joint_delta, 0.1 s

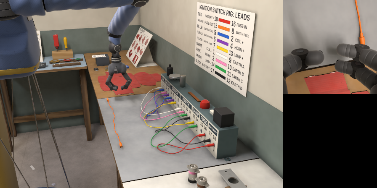R joints 94 1 -122 103 -59 -6 31, 600 142 75, 5 -1 -100, -94 34 -5, 18, tips 0 -21 158, 15 20 160, -15 19 160. Torso joints 842. Base. Camera 274 -1563 737, 24 89 -37, 96 -27 -2

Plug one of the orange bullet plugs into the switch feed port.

R490488484533518487408499t500500500i500500500m500500500 B500500500
